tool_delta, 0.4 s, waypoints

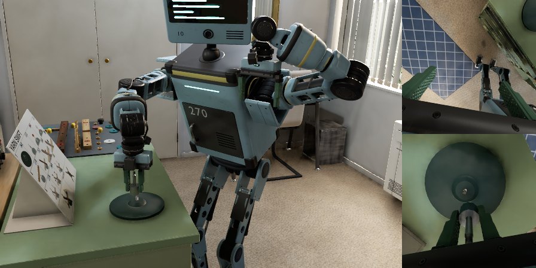R -204 558 1142, 0 100 0, 99 0 -14, 31. L 177 275 1171, -1 100 0, -78 -1 62, 110. Base. Camera 643, 0 31 95, 100 -1 0

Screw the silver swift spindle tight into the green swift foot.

R524499506500500500489 L500500500 B500500500
